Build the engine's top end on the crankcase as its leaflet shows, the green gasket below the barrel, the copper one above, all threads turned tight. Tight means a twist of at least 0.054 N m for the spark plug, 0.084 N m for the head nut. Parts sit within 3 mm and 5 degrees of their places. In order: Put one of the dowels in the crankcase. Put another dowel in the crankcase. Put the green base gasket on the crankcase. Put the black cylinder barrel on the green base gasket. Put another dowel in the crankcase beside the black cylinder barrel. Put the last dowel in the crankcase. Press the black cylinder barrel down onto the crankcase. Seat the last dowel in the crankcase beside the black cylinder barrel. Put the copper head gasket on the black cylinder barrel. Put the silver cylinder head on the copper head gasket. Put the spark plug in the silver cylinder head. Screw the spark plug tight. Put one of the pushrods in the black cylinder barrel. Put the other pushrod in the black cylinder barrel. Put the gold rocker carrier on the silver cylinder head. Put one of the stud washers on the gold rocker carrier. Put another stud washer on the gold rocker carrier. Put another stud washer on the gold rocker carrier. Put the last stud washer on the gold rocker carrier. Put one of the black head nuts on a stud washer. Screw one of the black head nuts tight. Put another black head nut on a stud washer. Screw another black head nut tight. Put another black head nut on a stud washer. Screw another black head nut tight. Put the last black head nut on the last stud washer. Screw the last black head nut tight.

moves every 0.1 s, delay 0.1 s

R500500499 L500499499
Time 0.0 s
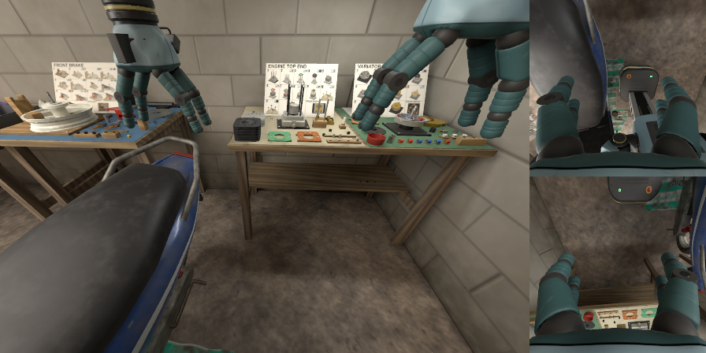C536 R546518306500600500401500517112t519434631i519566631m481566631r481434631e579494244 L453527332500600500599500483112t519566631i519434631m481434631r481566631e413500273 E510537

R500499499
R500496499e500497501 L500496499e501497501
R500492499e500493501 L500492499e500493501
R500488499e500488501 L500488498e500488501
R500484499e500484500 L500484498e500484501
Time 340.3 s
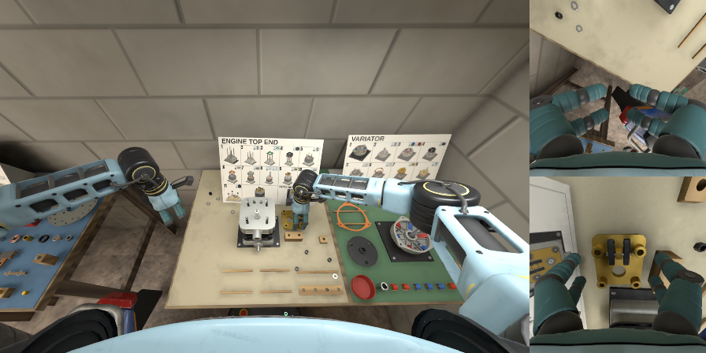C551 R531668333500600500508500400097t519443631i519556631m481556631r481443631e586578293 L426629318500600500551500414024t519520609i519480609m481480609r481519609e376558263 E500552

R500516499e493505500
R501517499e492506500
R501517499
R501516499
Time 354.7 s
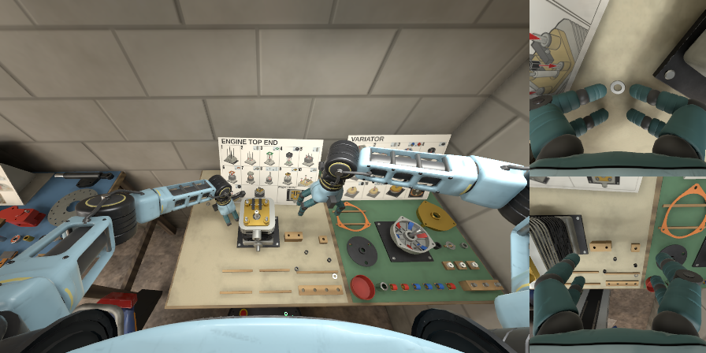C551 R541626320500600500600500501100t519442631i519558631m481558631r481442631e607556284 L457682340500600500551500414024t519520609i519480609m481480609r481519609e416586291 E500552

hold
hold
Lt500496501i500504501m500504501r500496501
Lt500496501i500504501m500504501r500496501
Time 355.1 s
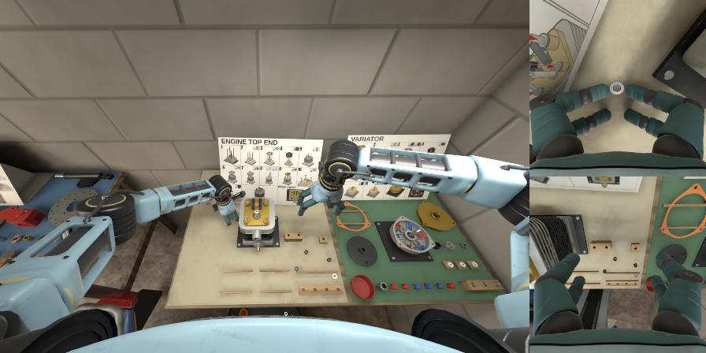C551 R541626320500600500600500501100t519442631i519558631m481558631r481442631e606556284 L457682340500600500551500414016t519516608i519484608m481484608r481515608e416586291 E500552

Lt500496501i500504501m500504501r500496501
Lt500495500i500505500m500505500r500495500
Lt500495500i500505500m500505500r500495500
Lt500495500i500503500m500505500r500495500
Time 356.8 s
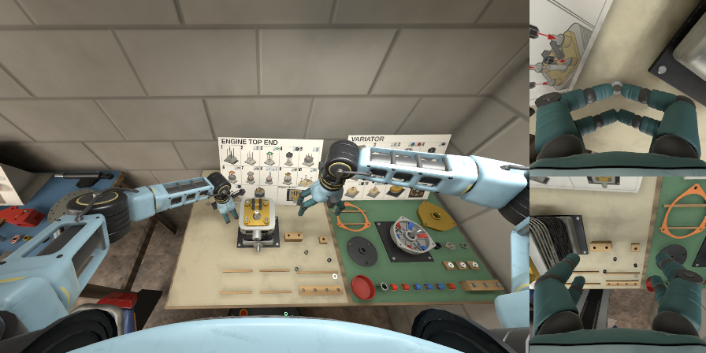C551 R541626320500600500600500501100t519442631i519558631m481558631r481442631e607556283 L458677340500600500551500414007t519511609i519488609m481493607r481506607e413583291 E500552

L502436497
L503428496
L504424494
L510424491
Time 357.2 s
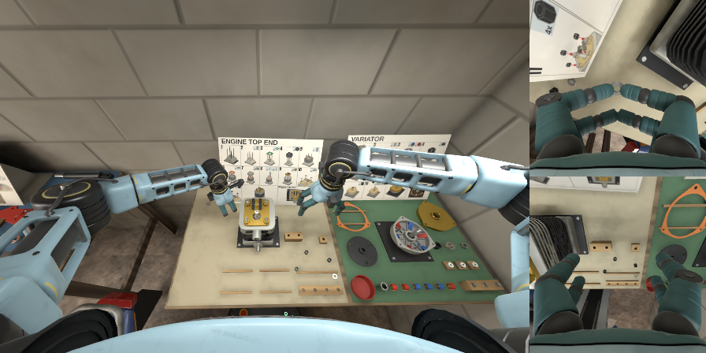C551 R541626320500600500600500501100t519442631i519558631m481558631r481442631e607556283 L458658340500600501551501414006t519510609i519488609m481493607r481506607e405575291 E500552

L518426485
L531435477
L541446470
L546460466
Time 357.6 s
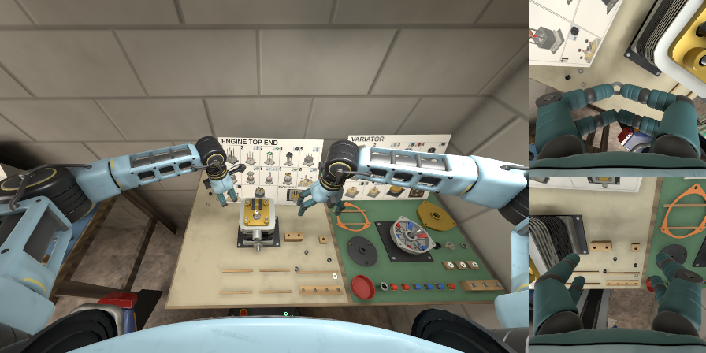C551 R541626320500600500600500501100t519442631i519558631m481558631r481442631e607556283 L463634336500600501551501414006t519510609i519488609m481493607r481506607e401566292 E500552

L545473467
L533492476
L518508486
L506512494
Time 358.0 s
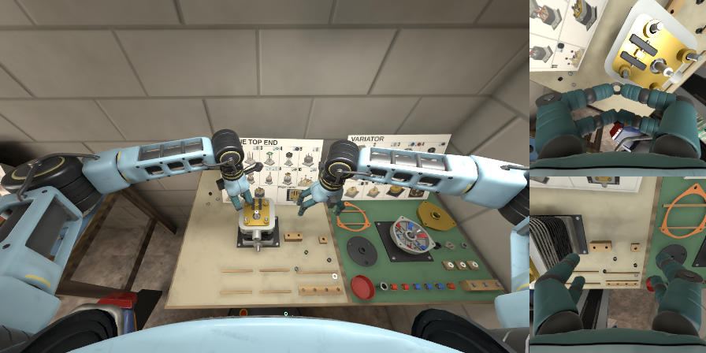C551 R541626320500600500600500501100t519442631i519558631m481558631r481442631e606556284 L477624326500600501551501414006t519510609i519488609m481493607r481506607e407564296 E500552

L501508497
hold
hold
hold
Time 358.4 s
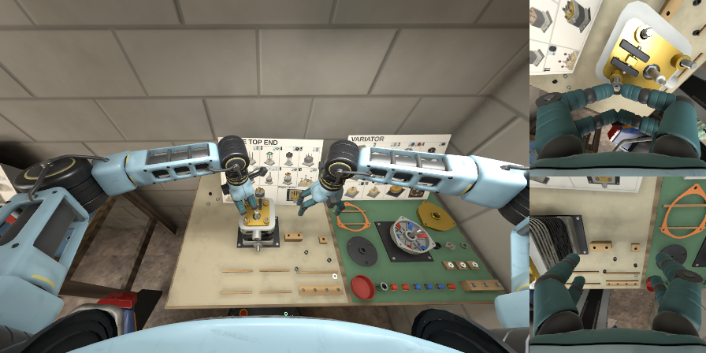C551 R541626320500600500600500501100t519442631i519558631m481558631r481442631e607556283 L479627324500600500551500414006t519510609i519488609m481493607r481506607e409565296 E500552

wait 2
L500501500
L501501501
L501502501
L501503500
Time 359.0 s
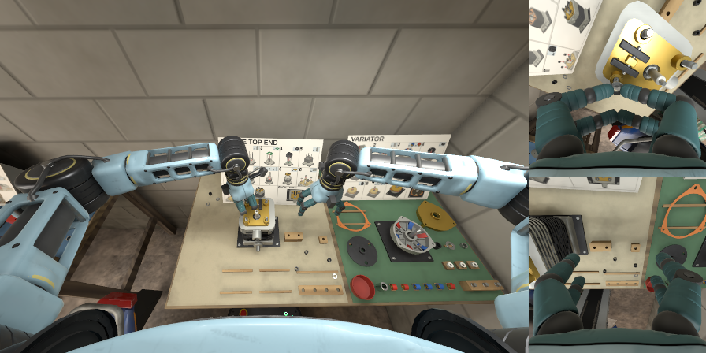C551 R541626320500600500600500501100t519442631i519558631m481558631r481442631e607556283 L479627325500600500551500414006t519510609i519488609m481493607r481506607e409565296 E500552

L500504499
L500506498
L499507498
L499508499
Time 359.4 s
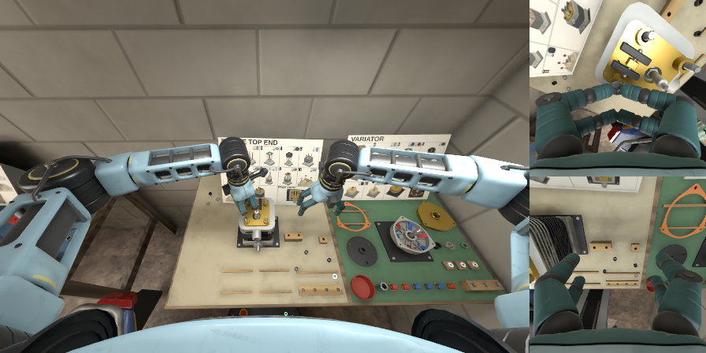C551 R541626320500600500600500501100t519442631i519558631m481558631r481442631e606556283 L480628325500600500551500414006t519510609i519488609m481493607r481506607e409566297 E500552

L500507499
L500506499
L500504499
hold
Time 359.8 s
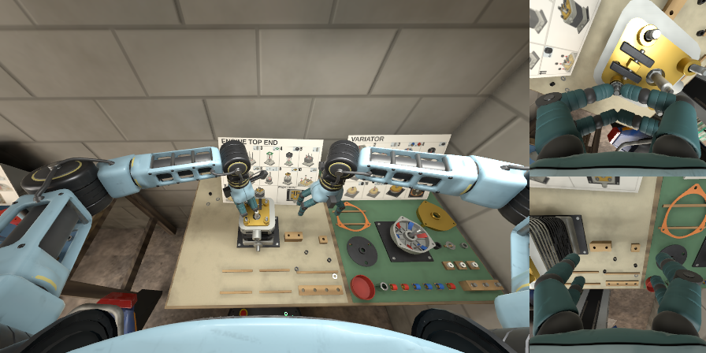C551 R541626320500600500600500501100t519442631i519558631m481558631r481442631e607556283 L480631325500600500551500414006t519510609i519488609m481493607r481506607e409567296 E500552

hold
Lt500498499
hold
hold
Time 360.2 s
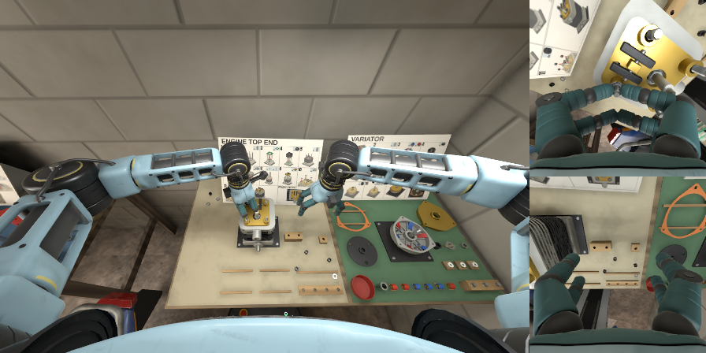C551 R541626320500600500600500501100t519442631i519558631m481558631r481442631e607556284 L480632325500600500551500414006t519510609i519488609m481493607r481506607e409567296 E500552

R501502496500506500500 Lt500499499i500503498m500501499r500499499
R503506493500513500500 L500498499t500500499i500499500m500501500r500501500
R505510490500522500500 L500491499t500502500i500497500m500498500r500502500
R506513487500529500500 L499483499t500501500i500499500m500499500r500501500
